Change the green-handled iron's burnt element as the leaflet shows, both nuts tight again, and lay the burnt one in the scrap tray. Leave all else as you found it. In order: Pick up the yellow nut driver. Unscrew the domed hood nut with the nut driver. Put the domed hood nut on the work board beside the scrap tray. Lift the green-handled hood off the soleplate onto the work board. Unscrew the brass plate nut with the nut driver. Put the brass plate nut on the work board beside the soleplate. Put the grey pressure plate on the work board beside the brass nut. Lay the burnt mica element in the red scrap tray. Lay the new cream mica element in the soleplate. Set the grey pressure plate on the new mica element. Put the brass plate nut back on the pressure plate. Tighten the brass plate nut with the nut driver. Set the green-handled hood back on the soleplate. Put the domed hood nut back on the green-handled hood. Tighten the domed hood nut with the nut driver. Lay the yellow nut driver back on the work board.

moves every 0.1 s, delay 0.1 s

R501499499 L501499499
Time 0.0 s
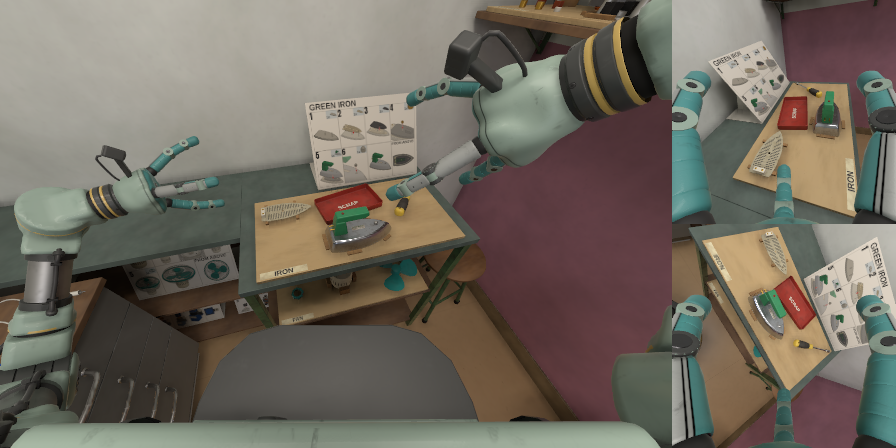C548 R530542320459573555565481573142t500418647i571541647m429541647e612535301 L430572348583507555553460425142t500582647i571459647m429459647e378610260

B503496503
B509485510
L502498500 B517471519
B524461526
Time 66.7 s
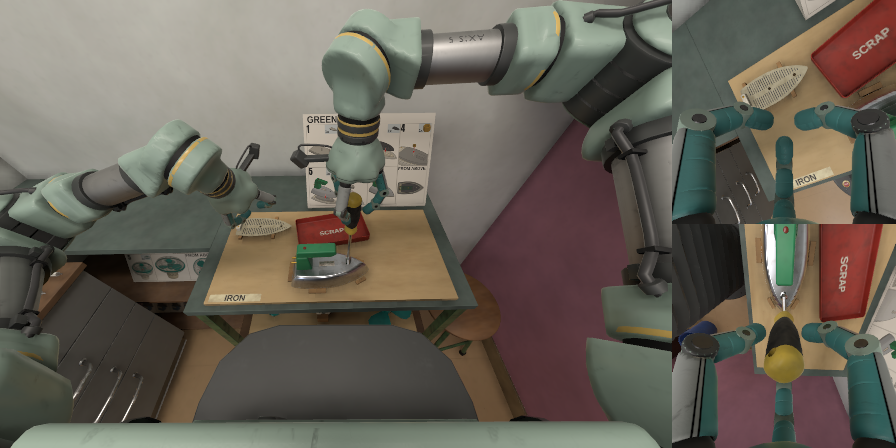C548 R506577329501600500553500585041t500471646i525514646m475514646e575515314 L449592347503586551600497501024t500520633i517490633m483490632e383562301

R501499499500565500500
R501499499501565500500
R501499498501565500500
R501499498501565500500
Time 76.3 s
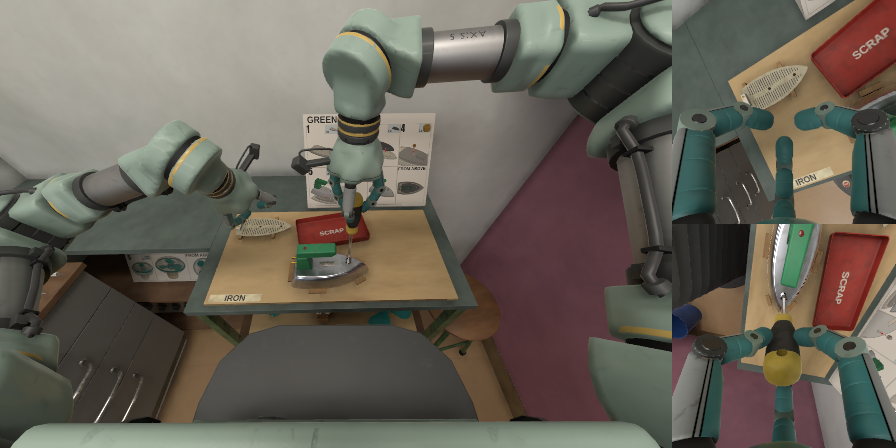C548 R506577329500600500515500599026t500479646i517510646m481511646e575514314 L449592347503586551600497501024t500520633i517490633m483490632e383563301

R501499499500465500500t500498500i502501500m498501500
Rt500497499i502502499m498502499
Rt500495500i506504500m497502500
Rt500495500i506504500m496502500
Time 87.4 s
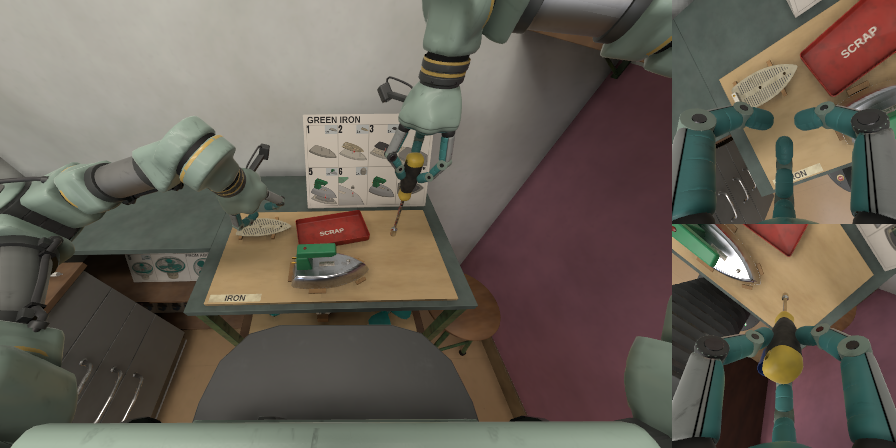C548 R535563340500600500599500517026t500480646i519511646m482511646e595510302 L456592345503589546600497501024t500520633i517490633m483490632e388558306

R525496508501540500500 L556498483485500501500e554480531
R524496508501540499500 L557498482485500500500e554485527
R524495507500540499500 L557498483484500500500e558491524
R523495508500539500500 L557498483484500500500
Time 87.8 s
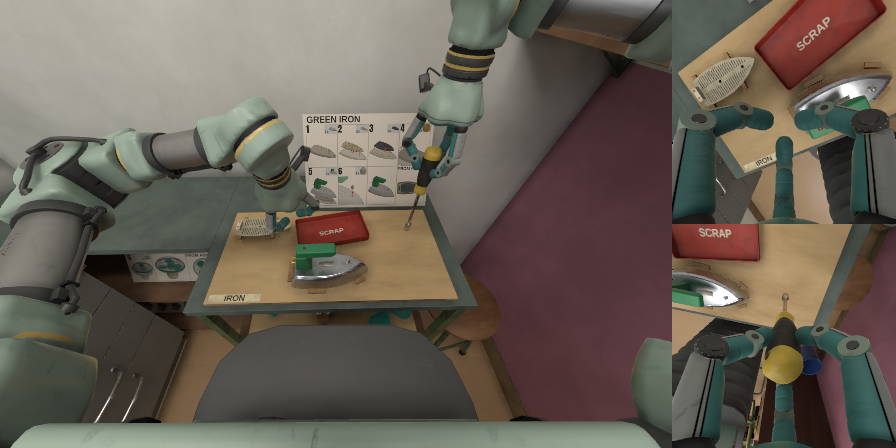C548 R544562344500600501594501466026t500480646i519511646m482511646e599511300 L475592339501596529600499501024t500520633i517490633m483491632e406549317

R523496508500539500500 L556500483485500500500
R523496508500540500500 L553505484486500500500
R523496508500540500500 L547513485487501500500
R522495508500540500500 L534526489490501500500
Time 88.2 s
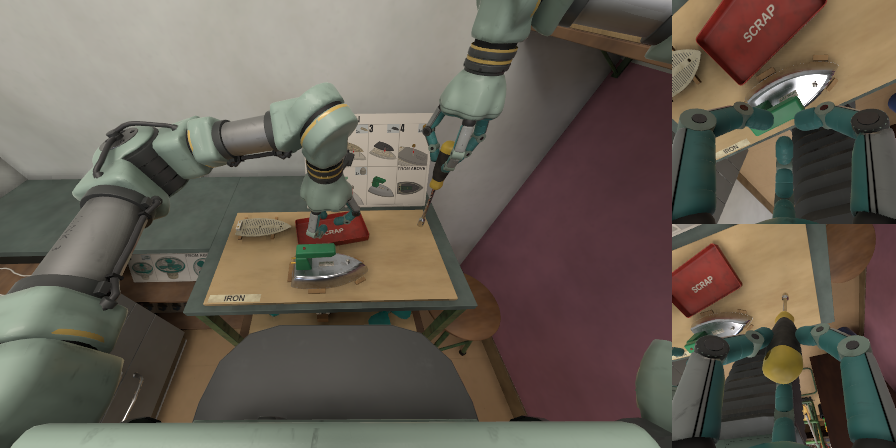C548 R553561347500600500566500425026t500480646i519511646m482511646e603512298 L496593332500600510600500502024t500520633i517490633m483491632e427549324

R522495508500540499500 L520536493e520532501
R521495508500540499500e504506500 L508542496498500500500e508536499
R521495508500540499500 L501542498
R522497507500539500500 L499536499
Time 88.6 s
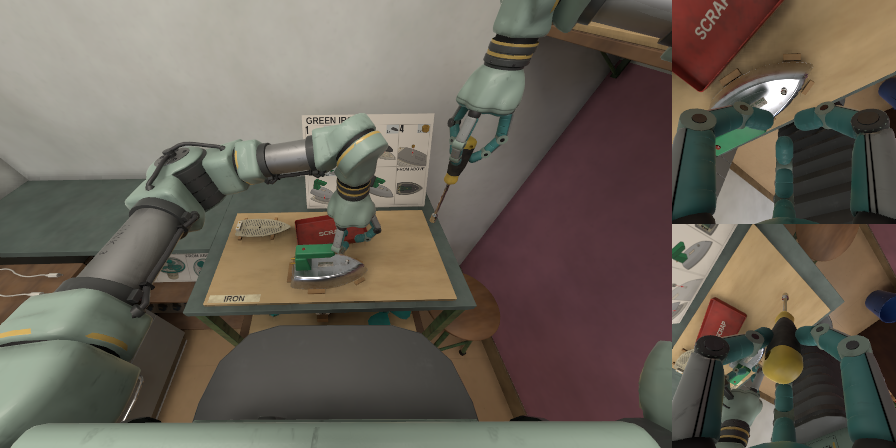C548 R562560351500600500520500402026t500480646i519511646m482511646e605513296 L506606329500600500600500501024t500520633i517490633m483491632e437559325

R523496508501539500500 L499525499
R523496508501540500500 L499513499
R523496508500540500500
R523495507500540500500
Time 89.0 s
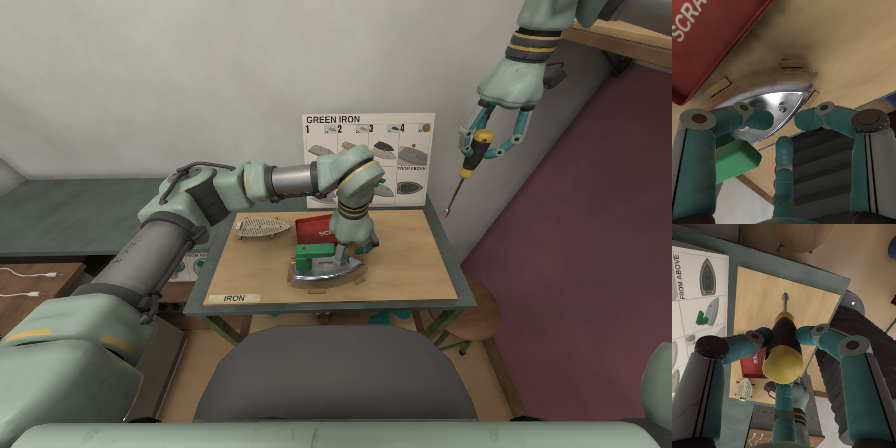C548 R571559354500600501469500405026t500480646i519511646m482511646e608515295 L506616329499600500600501501024t500520633i517490633m483491632e437566324

R522495508500540499500
R522496508500539499500
R522496508500539500500
R523496508500540500500
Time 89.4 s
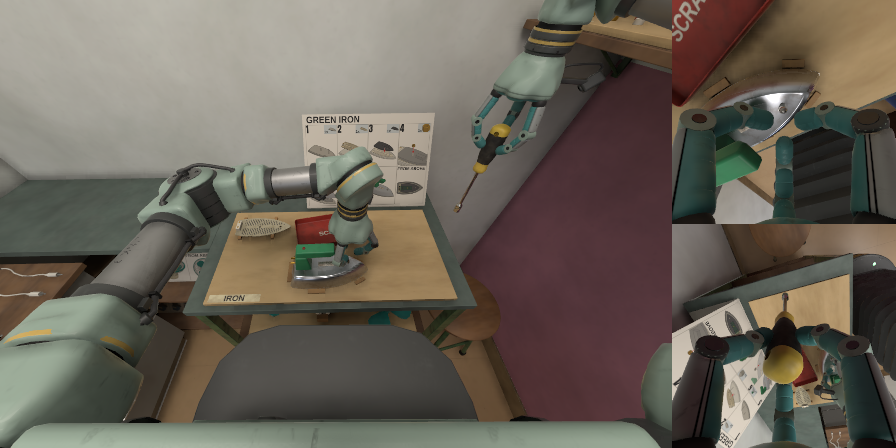C548 R580558357500600500426500433026t500480646i519511646m482511646e609516295 L506616329500600500600500501024t500520633i517490633m483491632e436566324

R523495508500540500500
R522495507500539500500
R520495507500537499500
R516496505500530499500
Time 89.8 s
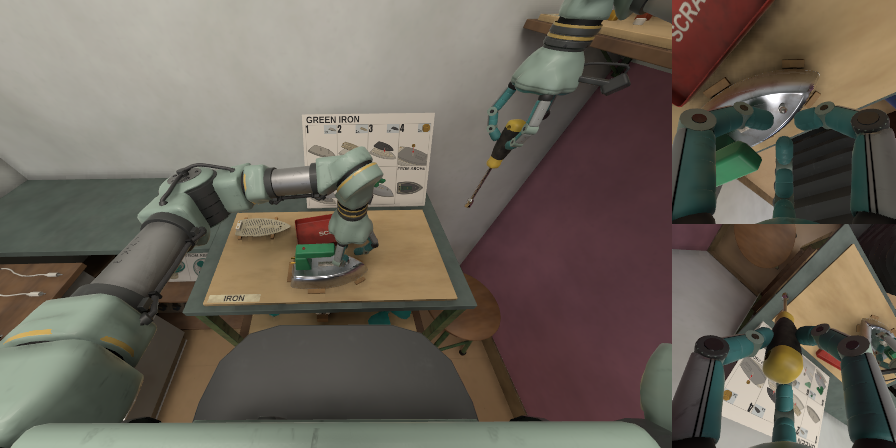C548 R589557361499600500403499477026t500480646i519511646m482511646e609517295 L506616329500600500600500501024t500520633i517490633m483491632e436566324

R511497504500522499500
R506497501500512500500
hold
R500498498501501500500
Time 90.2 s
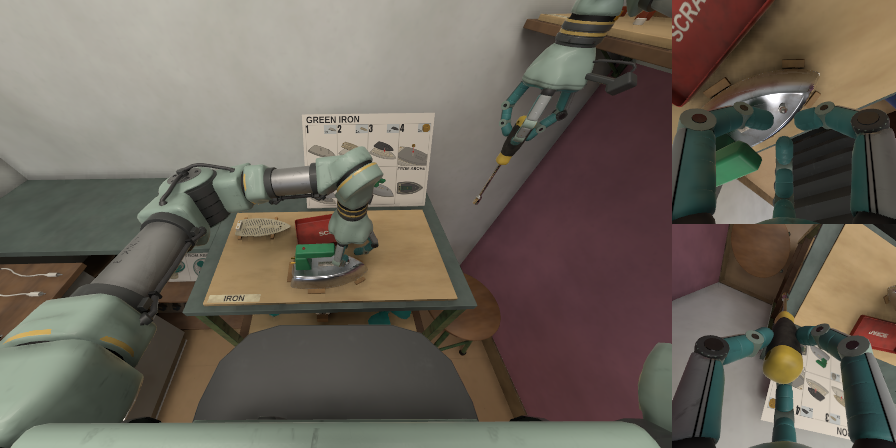C548 R594556363500600500400500509026t500480646i519511646m482511646e608517296 L506616329500600500600500501024t500520633i517490633m483491632e436566324

hold
hold
R498498499500500500500
Rt501522488m524483483
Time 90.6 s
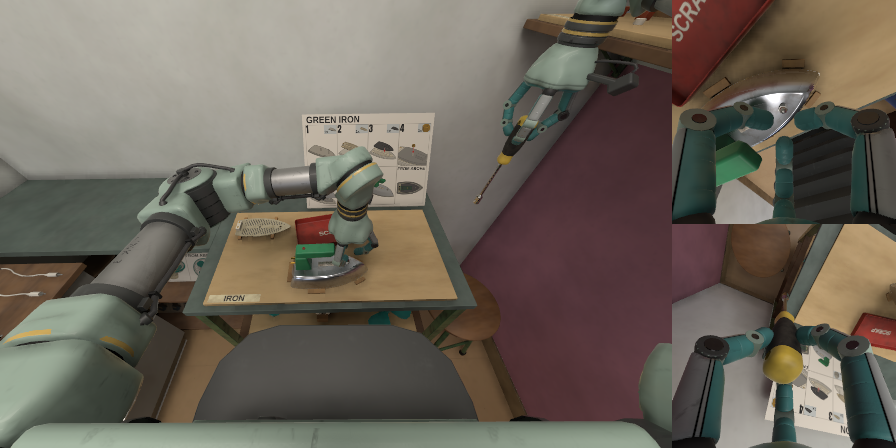C548 R594556363500600501400500510026t500480646i519511646m482511646e608517296 L506616329500600500600500501024t500520633i517490633m483491632e436566324

hold
L498499499
hold
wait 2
L497509498
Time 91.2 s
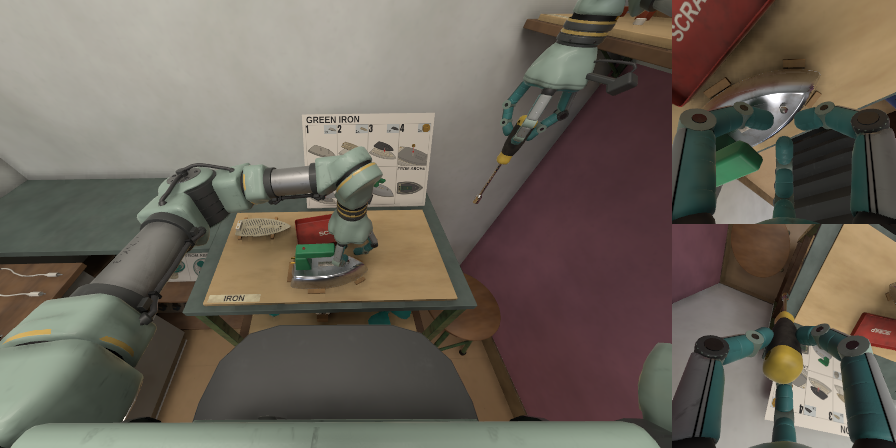C548 R594556363500600500400500510026t500480646i519511646m482511646e608517296 L506616329500600500600500501024t500520633i517490633m483491632e436566324

L496519498500499499500
L496524498
L498522499
L499514499500500500500
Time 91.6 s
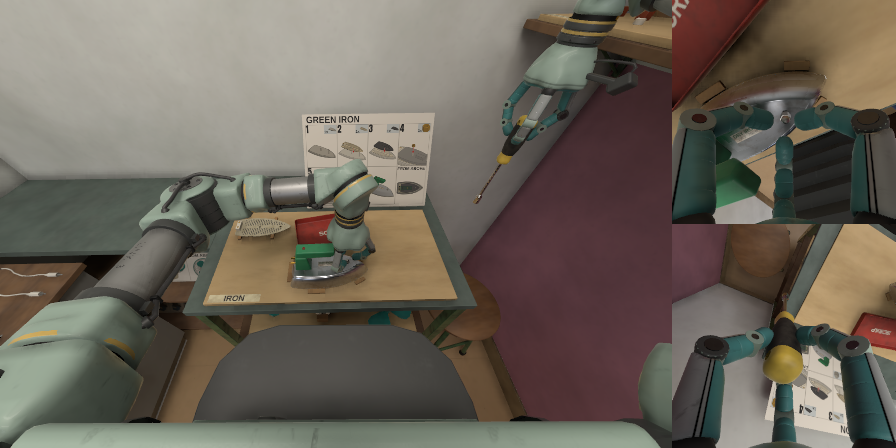C548 R594556363500600500400500510026t500480646i519511646m482511646e608517296 L505623329500600500600500502024t500520633i517490633m483491632e435570323

L499506499
hold
hold
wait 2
L499499499
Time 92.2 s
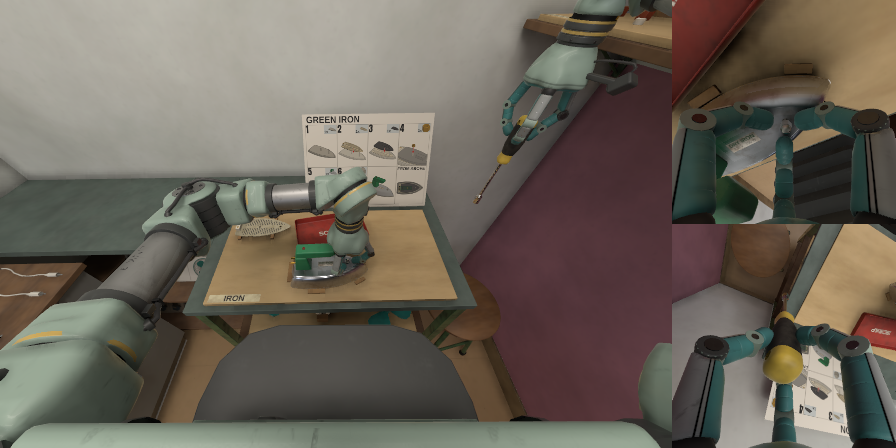C548 R594556363500600500400500510026t500480646i519511646m482511646e608517296 L505626329500600500600500502024t500520633i517490633m483491632e435573323

L499500499
L499501499
L499501499
L499501499
hold
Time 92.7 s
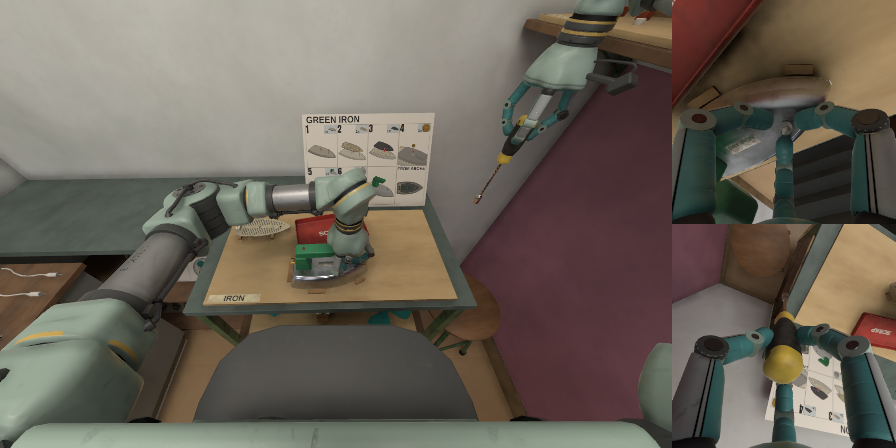C548 R594556363500600500400500510026t500480646i519511646m482511646e608517296 L505627329500600500600500502024t500520633i517490633m483491632e435573323

L499501498
hold
L499501499
L499501499
L499499499
hold
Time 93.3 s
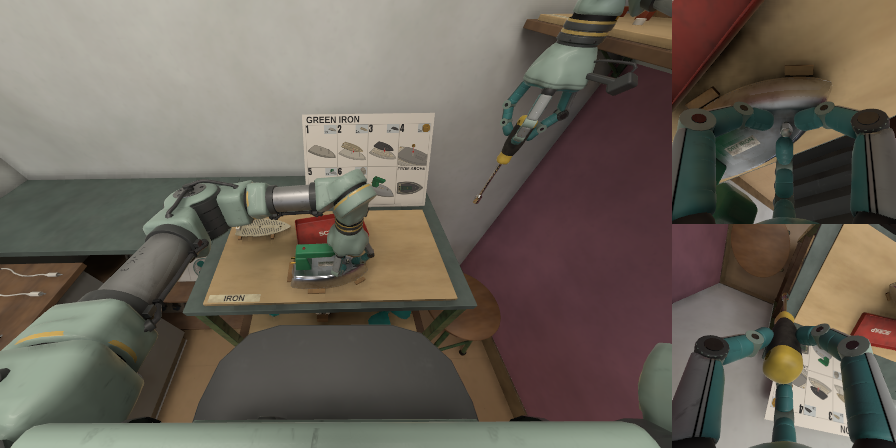C548 R594556363500600500400500510026t500480646i519511646m482511646e608517296 L505627329500600500600500502024t500520632i517490632m483491632e435574323

Lm500499500
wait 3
L499498498
L499497498t500496500i496502500m503502500
Lt500495500m504503500
L499497499i495503500
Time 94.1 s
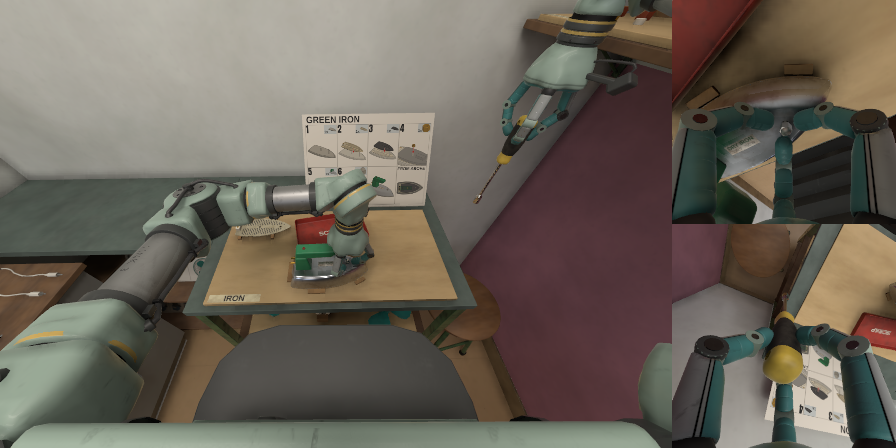C548 R594556363500600500400500510026t500480646i519511646m482511646e608517296 L505627329500600500600500502021t500518632i516491633m484490632e435573322

Lt500496500i496503500m504502500
Rt501522487i474484483m524482483 Lt500496500i496503500m504502500
Rt501522487 Lt500496500i495503500m504502500
Rt501523488 Lt500501500i495502500m504502500
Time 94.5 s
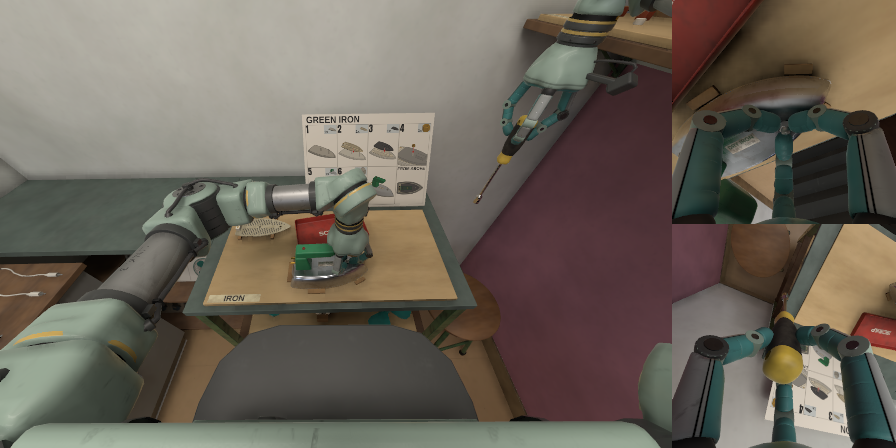C548 R594556363500600500400500510026t500480646i519511646m482510646e608517296 L505627329500600500600500502010t500513633i511494633m489493633e435573323

Rt501525487i471483481m527482481 Li499500500m504503500
Rt501526485i470481479m529481479 L498499499500501500500t500498499i498501498m502501499
Rt501526485 Lt500494498i496503496m504502497
Rt501526485m528481479 Lt500495498i497502497m502501497
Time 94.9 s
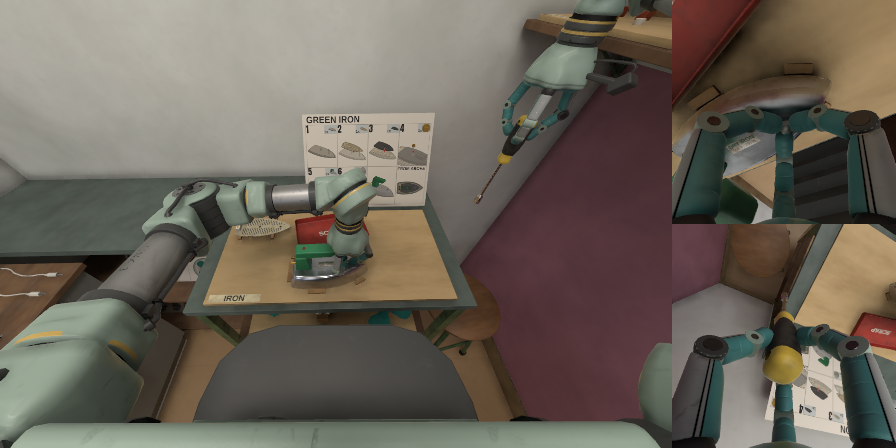C548 R594556363500600500400500510025t500480646i518511646m482510646e608517296 L505627329500600500600500501008t500514633i509495633m490495633e435573323

hold
Lt500497498
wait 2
L498493499i498503498
L499486499i497503498m503502498
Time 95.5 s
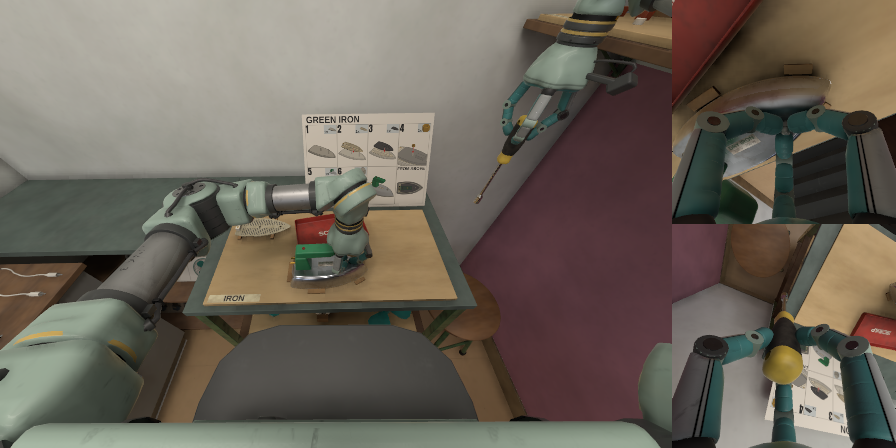C548 R594556363500600500400500510025t500480646i518511646m482510646e608517296 L505627329500600500600500501007t500513633i509495632m490495632e435573323

L502478501
L507476505t500496498
L520483517i497501499m503501499
L531491527500499500500t500501501i501499502m499499502
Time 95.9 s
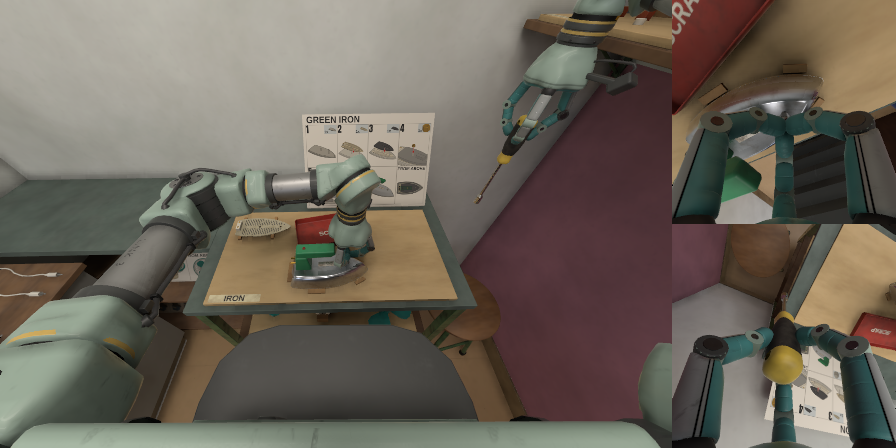C548 R594556363500600500400500510025t500480646i518511646m482510646e608517296 L507620331500600500600500501001t500510631i507497631m492496631e436569324

L526498522t500497501i497501502m502501502
L513499511t500496501i497501501m503501501
Lt500495500m504502500
Lt500498499i497501498m502501499
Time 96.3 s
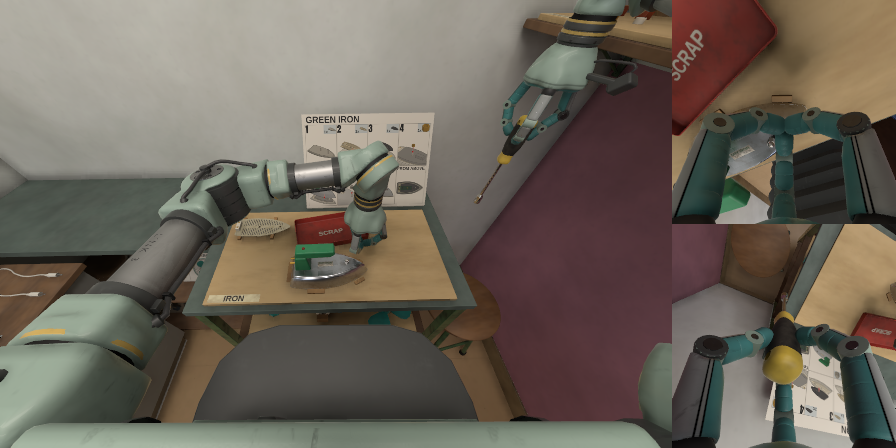C548 R594556363500600500401500510025t500480646i518511646m482510646e607517296 L514619337500600499600500502000t500508634i506497634m493496633e445565324

Lt500497497i495503496m504502497
R491498495 L499499498500500500500t500499498i497502497m502501498
R480499492500499500500 L500498499t500505499i504498498m496498499
R464499486500498500500 L500490499t500510500i510495499m491495499
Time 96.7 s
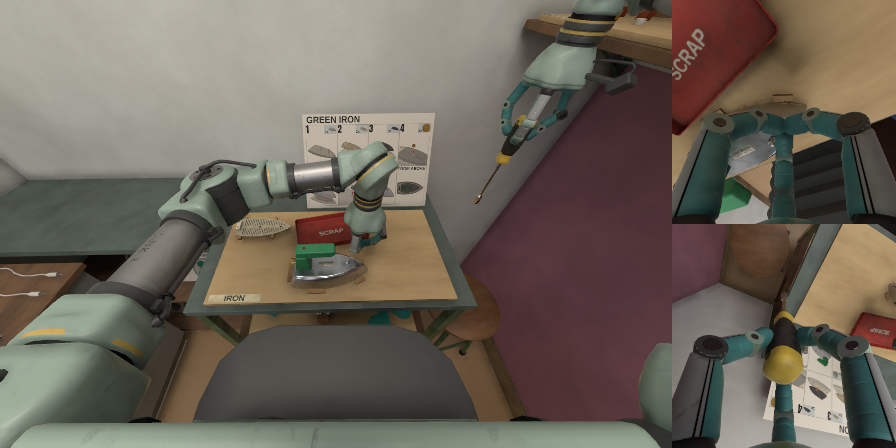C548 R593556363500600500400500510025t500480646i518511646m482510646e608517296 L515619337500600500600500502000t500508633i506497633m493496633e446565324

R450499481500497500500 L499477499t500511501i510494500m491494500
R441498478500497500500 L492462499501500500500t500507500
R437498477500497500500t501526485i471481479m528482480 L483452500503500500500
R437498477500497500500 L466457501507500499500i502499500
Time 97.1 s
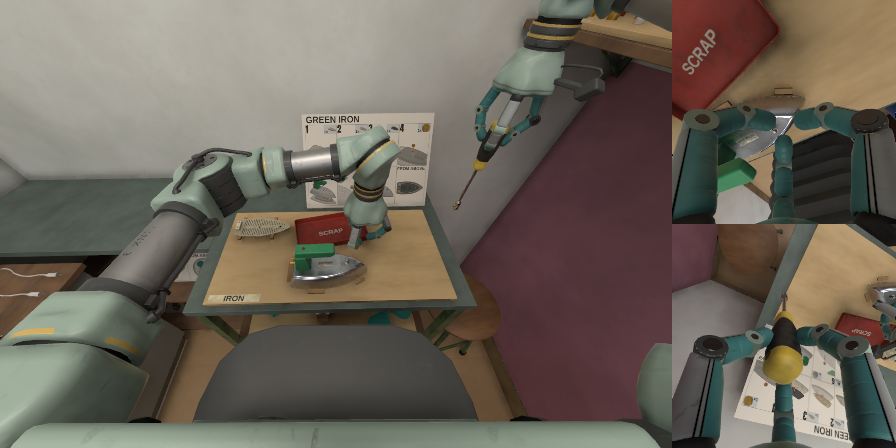C548 R575556356500600501400500506025t500480646i518511646m482510646e608517296 L513610338500600500600500502022t500519633i516491633m484490633e445560325

R437498477500496500500 L451469503511500499500m499500500e451482498
R437499477499496500500 L439481504513500499500e440492494
R436498477499496501500 L435487504514500500500
R437498477499497501500 L434488504514500500500
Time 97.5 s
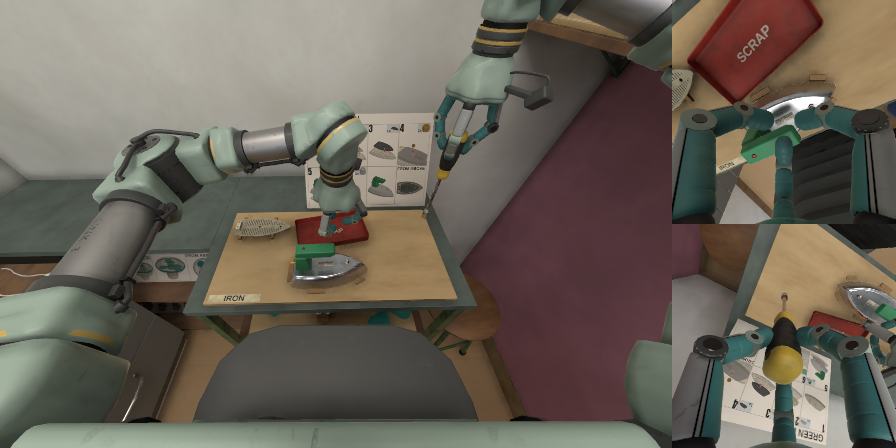C548 R552556349501600500400501502025t500480646i518511646m482510646e602517301 L496599340501599514600499502023t500520633i517490633m483490633e429552324

R439499476500497501500 L435488504514500500500
R439499476500497500500 L435488504514500500500
R438499477500496500500 L435488504513500500500e437501469
R439499478500496500500 L437489504513500500500e440503465
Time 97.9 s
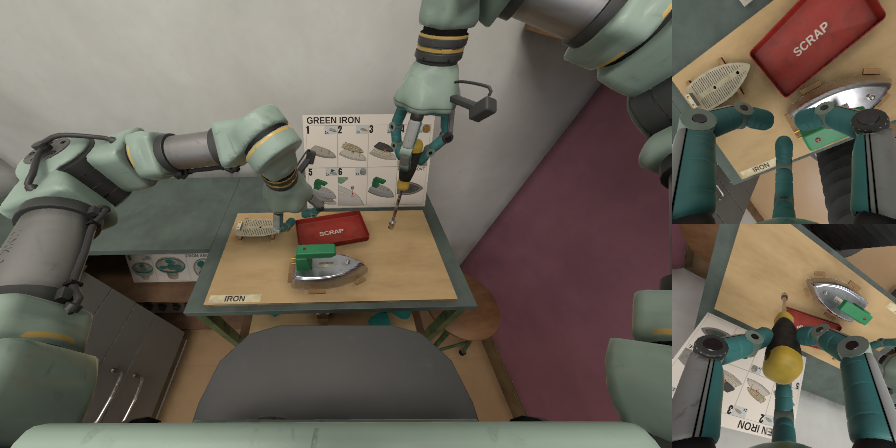C548 R529557340501600500400501498025t500480646i518511646m482510646e591518309 L472595342502595532600498501024t500520633i517490633m483490633e405549317

R441501478500497501500 L440489504513499499500
R452507481500497501500 L450491503511499500500
R465515486 L463492502508500500500
R481524492 L480495501
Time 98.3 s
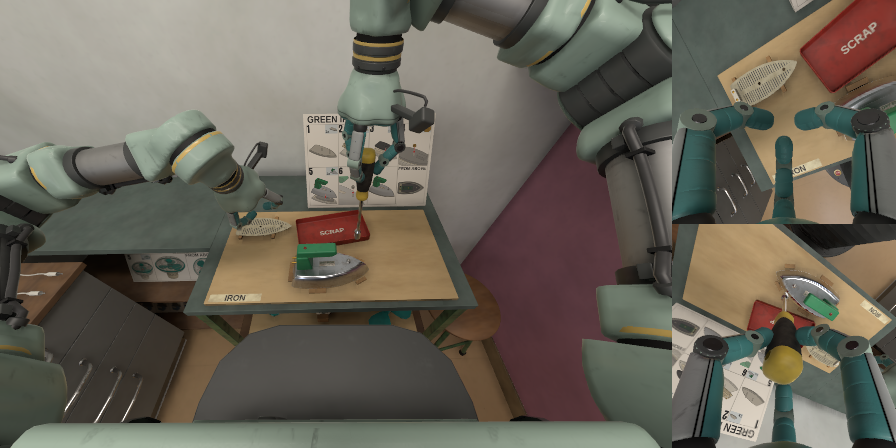C548 R509558334501600500400501493025t500480646i518511646m482510646e576517315 L451591345503589546600496501024t500520633i517490633m483490633e385549303

R493529496 L493497500502500500500
R500529499
R502526499 L502499499
R501517498
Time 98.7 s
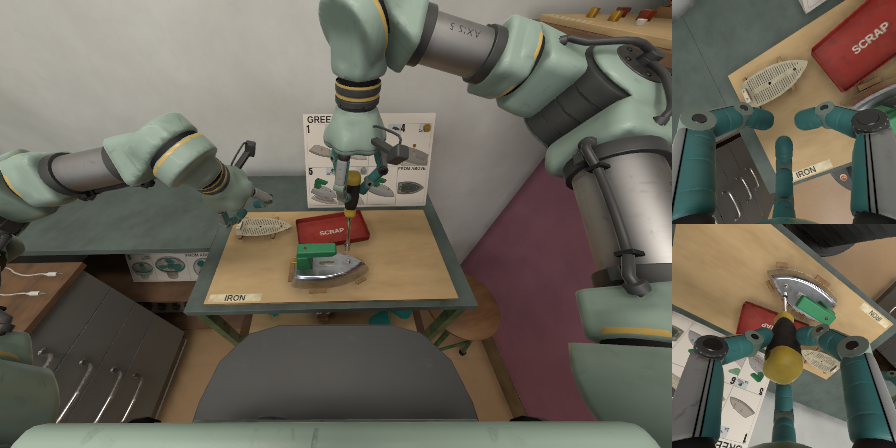C548 R505569332500600500400500493025t500480646i518511646m482510646e572525319 L448591345503587548600496501024t500520633i517490633m483490633e379550299

R501508498
hold
hold
hold
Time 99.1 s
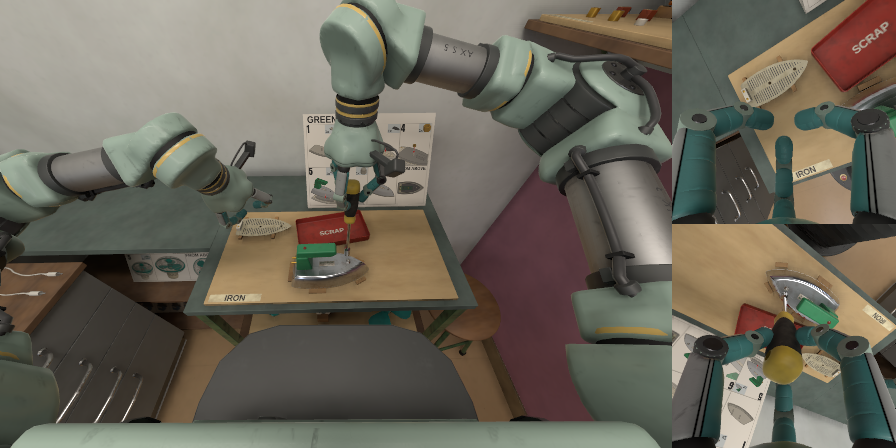C548 R505572332500600500400500493025t500480646i518511646m482510646e573528320 L448591345503587548600496501024t500520633i517490633m483490633e379550299

hold
hold
Rt501526485i471480478m528483480
L503498499
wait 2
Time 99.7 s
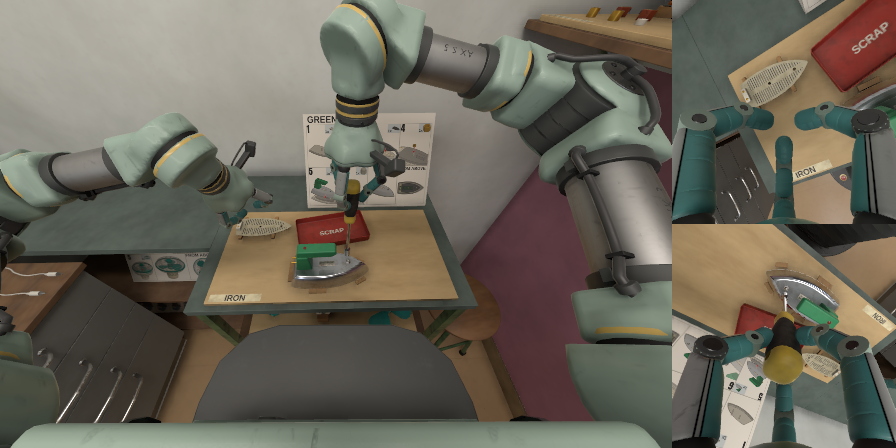C548 R505572332500600500400500493025t500480646i519510646m482510646e573528320 L448591345503587548600496501024t500520633i517490633m483490633e379550299

hold
R502500495
R503502491
R503504490
R503505492
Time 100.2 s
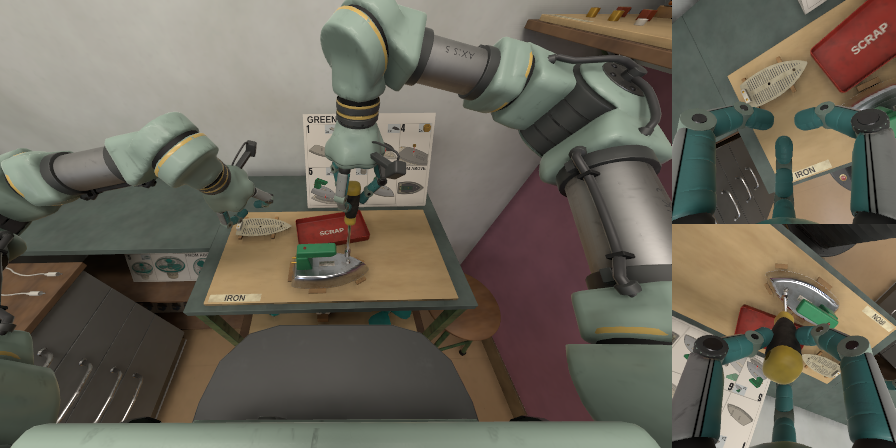C548 R506573331500600500400500493025t500480646i519510646m482510646e573529320 L448591345503587548600496501024t500520633i517490633m483490633e380550299

R502505495
R502505497500496500500
R501503498500478500500
R501501498499458500500
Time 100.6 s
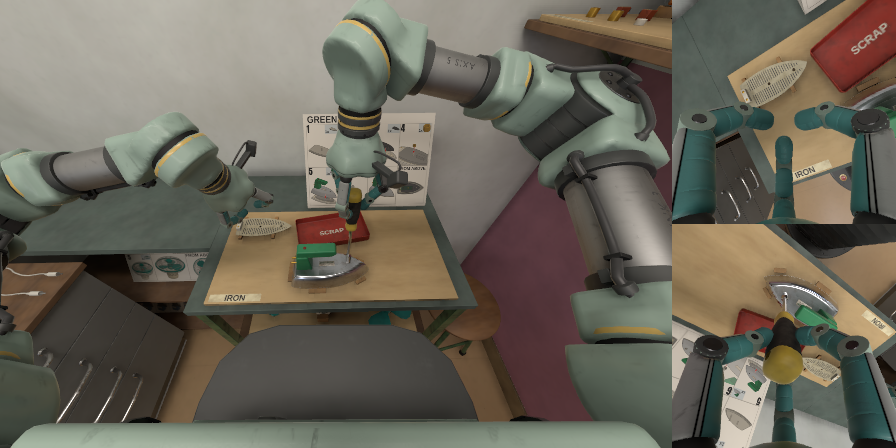C548 R506575329500600500400500492025t500480646i519510646m482510646e574531320 L448591345503587548600496501024t500520633i517490633m483490633e380550299

R501500498500444500500e500492498
R501499499500439500500t501526485i469480477m528482480
R500499499500438500500t501527485
R500499499500439500500
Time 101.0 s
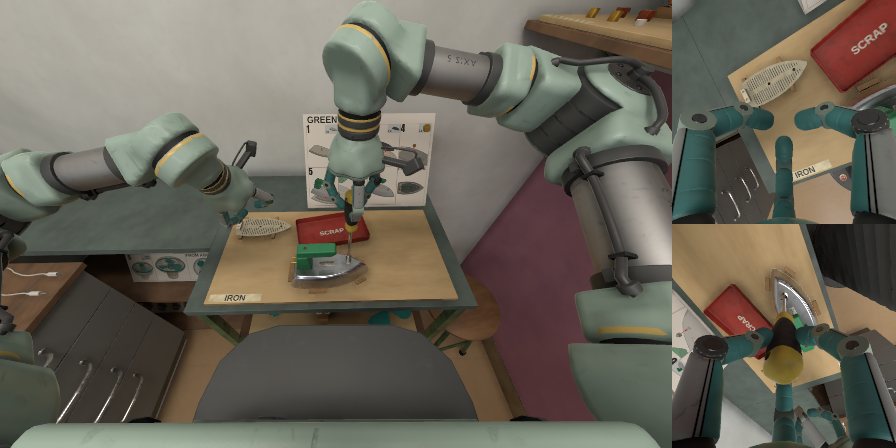C548 R506576329500600500424500435025t500480645i519510646m482510646e575528319 L448591345503587548600496501024t500520633i517490633m483490633e380550299

R500498498500439500500t501526485
R501498498500438500500t501526486i473477478m532486480
R501498498500438500500t501525486i478476480m536491480
R501498498500440500500t501523487i484475483m540496480
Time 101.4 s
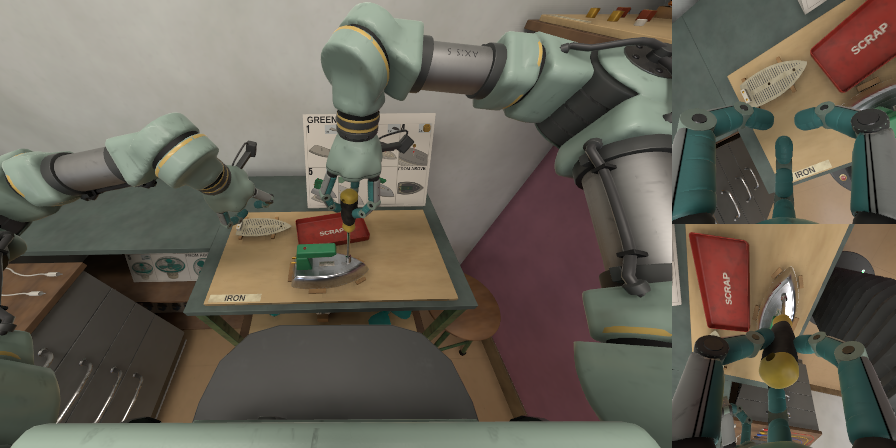C548 R506576329500600500491500400026t500481645i509514643m472502646e575524318 L448591345503587548600496501024t500520633i517490633m483490633e380550299

R501498497500452500500t500520489i491474487m543501481
R501498499500513500500t500517490i496472488m545506481
Rt499516491i499469489m548510480
Rt499513493i493477489m551509478
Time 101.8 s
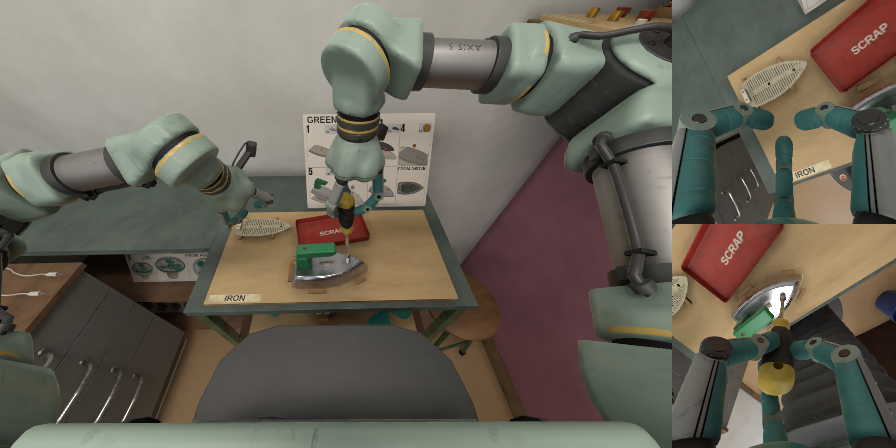C548 R506576329500600500539500408023t500487643i507510642m466497646e575521317 L448591345503587548600496501024t500520633i517490633m483490633e380550299

Rt500510495i483497491m527491485
R501500498500499500500t500510495i481499491m501488499
R501499498500499500500t500489506i508512507m476503514
R501495498
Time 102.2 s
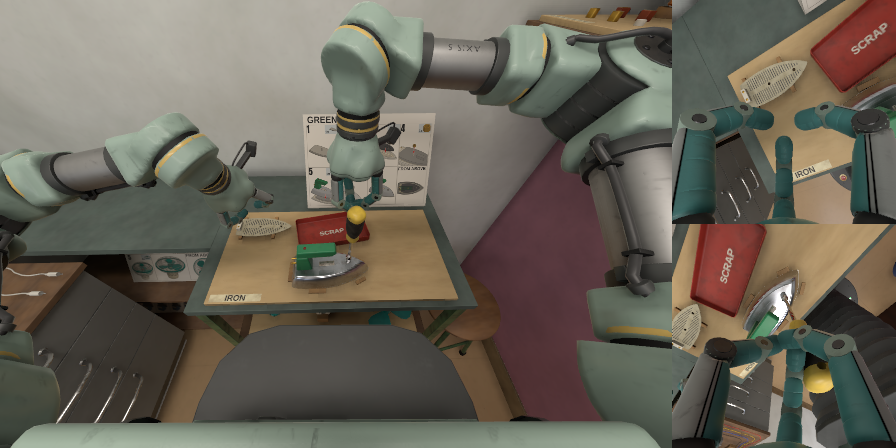C548 R506576329500600500518500402002t500492641i509496640m506508635e575522317 L448591345503587548600496501024t500520633i517490633m483490633e380550299

R501491499500503500500t500490503i509511505m482505508
R501492499500510500500t500497501i504506502m491501503
R501496499500517500500m496499501
R502499499501522500500
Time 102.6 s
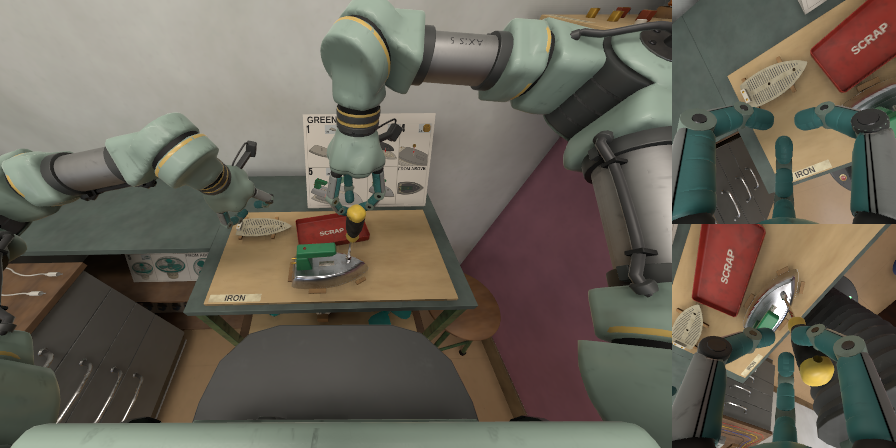C548 R506574329500600500514500401022t500481646i517508646m484511646e575521317 L448591345503587548600496501024t500520633i517490633m483490633e380550299

R502499499501523500500t500499500
R502499499500523500500
R501499499500523500500
R501499499500523500500
